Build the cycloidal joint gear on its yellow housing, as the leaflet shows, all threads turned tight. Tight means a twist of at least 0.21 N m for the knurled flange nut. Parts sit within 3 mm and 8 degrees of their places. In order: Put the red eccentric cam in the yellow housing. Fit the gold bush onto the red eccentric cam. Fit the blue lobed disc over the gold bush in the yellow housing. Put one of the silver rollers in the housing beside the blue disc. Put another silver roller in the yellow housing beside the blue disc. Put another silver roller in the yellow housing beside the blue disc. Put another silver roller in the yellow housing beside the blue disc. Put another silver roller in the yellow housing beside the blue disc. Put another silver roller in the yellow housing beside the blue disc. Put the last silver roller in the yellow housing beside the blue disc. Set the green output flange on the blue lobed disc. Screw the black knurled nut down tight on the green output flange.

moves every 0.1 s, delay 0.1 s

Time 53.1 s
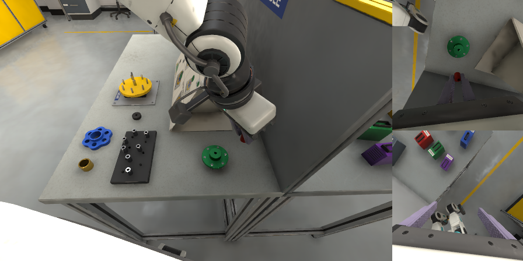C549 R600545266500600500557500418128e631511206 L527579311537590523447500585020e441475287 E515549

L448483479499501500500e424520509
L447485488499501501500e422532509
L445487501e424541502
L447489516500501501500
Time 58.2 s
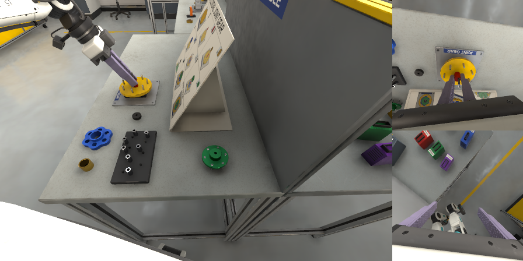C549 R600545266500600500557500418128e631511206 L447588379542590512472500596019e394522301 E515549

hold
hold
L500502500500500500521
hold
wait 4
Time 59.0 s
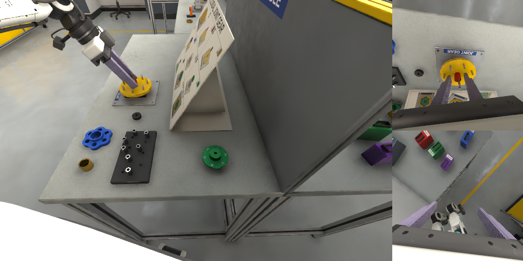C549 R600545265500600500557500418128e631511206 L447588379542590512472500596040e394522300 E515549

L500494500
L500485500
L500474499
L500465498
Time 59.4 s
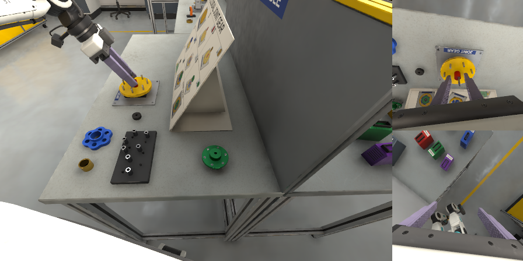C549 R600545265500600500557500418128e631511206 L447584379542590512472500596040e394520300 E515549

L497469486498498504500e497482490
L493483464496495510500
L489495449495493514500
L488500444494492515500e478501477
